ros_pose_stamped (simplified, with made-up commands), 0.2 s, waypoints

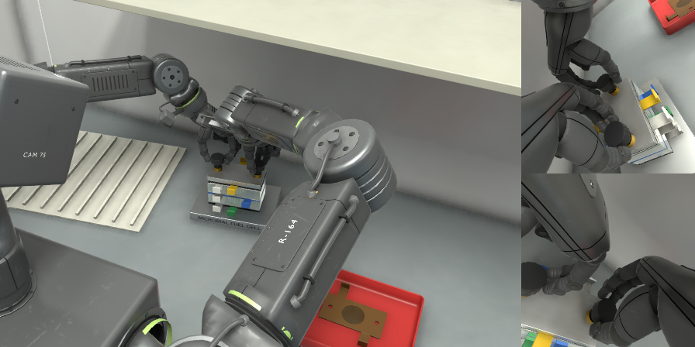R 629 -42 924, -1 0 -100, 100 -9 -1, 27, tips 11 19 105, 21 58 105, 5 58 105, -8 34 48, -18 35 43. L 619 40 924, 0 3 -100, -39 92 2, 27, tips 16 -19 105, 21 -59 106, 5 -57 105, -8 -34 49, -19 -34 44. Base. Camera -170 -349 1575, 74 27 -62, 38 -92 4
right_pose: {position: {x: 0.6288, y: -0.0418, z: 0.9238}, orientation: {x: -0.738, y: -0.674, z: 0.006, w: 0.002}}
right_gripper: {position: 0.0266}
right_thumb: {thumb_x: 0.0108, thumb_y: 0.0192, thumb_z: 0.1047}
right_index: {index_x: 0.0208, index_y: 0.0583, index_z: 0.1053}
right_middle: {middle_x: 0.0050, middle_y: 0.0584, middle_z: 0.1051}
right_ring: {ring_x: -0.0079, ring_y: 0.0338, ring_z: 0.0484}
right_little: {little_x: -0.0181, little_y: 0.0346, little_z: 0.0430}
left_pose: {position: {x: 0.6186, y: 0.0398, z: 0.9242}, orientation: {x: -0.199, y: 0.980, z: 0.013, w: 0.001}}
left_gripper: {position: 0.0267}
left_thumb: {thumb_x: 0.0161, thumb_y: -0.0188, thumb_z: 0.1047}
left_index: {index_x: 0.0213, index_y: -0.0587, index_z: 0.1060}
left_middle: {middle_x: 0.0052, middle_y: -0.0574, middle_z: 0.1047}
left_ring: {ring_x: -0.0082, ring_y: -0.0340, ring_z: 0.0487}
left_little: {little_x: -0.0185, little_y: -0.0339, little_z: 0.0435}
base: {forward: 0.0000, left: 0.0000, turn_left: 0.000}

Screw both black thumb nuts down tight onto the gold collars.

right_pose: {position: {x: 0.6281, y: -0.0432, z: 0.9243}, orientation: {x: -0.526, y: -0.851, z: 0.000, w: 0.000}}
right_gripper: {position: 0.0287}
right_thumb: {thumb_x: 0.0108, thumb_y: 0.0178, thumb_z: 0.1047}
right_index: {index_x: 0.0207, index_y: 0.0587, index_z: 0.1053}
right_middle: {middle_x: 0.0050, middle_y: 0.0597, middle_z: 0.1051}
right_ring: {ring_x: -0.0080, ring_y: 0.0338, ring_z: 0.0486}
right_little: {little_x: -0.0179, little_y: 0.0346, little_z: 0.0429}
left_pose: {position: {x: 0.6155, y: 0.0378, z: 0.9255}, orientation: {x: -0.458, y: 0.889, z: 0.003, w: -0.002}}
left_gripper: {position: 0.0297}
left_thumb: {thumb_x: 0.0164, thumb_y: -0.0175, thumb_z: 0.1048}
left_index: {index_x: 0.0213, index_y: -0.0597, index_z: 0.1060}
left_middle: {middle_x: 0.0052, middle_y: -0.0589, middle_z: 0.1049}
left_ring: {ring_x: -0.0084, ring_y: -0.0343, ring_z: 0.0486}
left_little: {little_x: -0.0183, little_y: -0.0339, little_z: 0.0436}
